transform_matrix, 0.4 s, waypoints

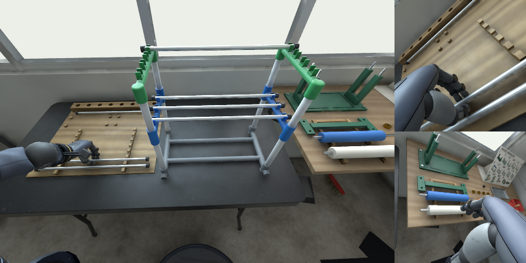R 381 -440 343, 0 0 -100, 88 -48 0, 96, tips 15 -12 123, 21 106 124, 4 106 125, -13 107 122, -28 104 102. L 440 461 30, 0 0 -100, -99 -13 0, 9, tips 15 -35 125, 24 -59 125, 7 -59 126, -10 -40 66, -22 -39 60. Base. Head 6 49. Camera 128 8 610, 66 6 -75, 10 -100 0
right matrix: 0.481 0.876 -0.003 0.381 0.876 -0.481 0.002 -0.440 0.000 -0.003 -1.000 0.343; gripper: 0.096; thumb: 0.015 -0.012 0.123; index: 0.021 0.106 0.124; middle: 0.004 0.106 0.125; ring: -0.013 0.107 0.122; little: -0.028 0.104 0.102
left matrix: 0.135 -0.991 -0.001 0.440 -0.991 -0.135 0.004 0.461 -0.004 0.000 -1.000 0.030; gripper: 0.009; thumb: 0.015 -0.035 0.125; index: 0.024 -0.059 0.125; middle: 0.007 -0.059 0.126; ring: -0.010 -0.040 0.066; little: -0.022 -0.039 0.060
base: 0.000 0.000 0.000
head: 0.098 0.851

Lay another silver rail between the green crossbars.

left matrix: 0.135 -0.991 -0.001 0.440 -0.991 -0.135 0.004 0.461 -0.004 0.001 -1.000 0.030; gripper: 0.000; thumb: 0.017 -0.049 0.119; index: 0.023 -0.053 0.123; middle: 0.006 -0.050 0.122; ring: -0.010 -0.040 0.063; little: -0.021 -0.039 0.058
head: 0.100 0.850
